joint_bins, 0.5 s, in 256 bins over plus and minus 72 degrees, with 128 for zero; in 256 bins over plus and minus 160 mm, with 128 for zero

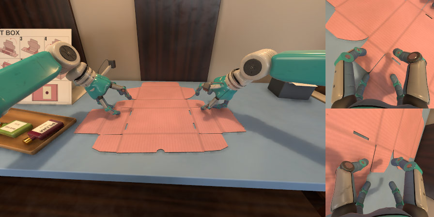R joints 54 33 -57 65 60 -41 61, 649 -155 873, 53 37 -76, 82 -44 36, 69, tips 0 -41 123, 41 0 123, 0 41 123, -41 0 123. L joints 41 14 -5 62 45 -74 97, 620 177 874, 34 -50 -80, -12 -86 49, 79, tips 0 46 123, 46 0 123, 0 -45 123, -46 0 123. Torso joints 510. Base. Head 2 31. Camera 166 3 1127, 85 2 -52, 3 -100 0

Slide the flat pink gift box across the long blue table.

117 145 128 160 131 124 123 141 128 128 128 128 128 128 128 128 128 127 128 128 112 127 124 157 126 118 135 171 128 128 128 128 128 128 128 127 128 128 128 128 128 128 128 128 128 128
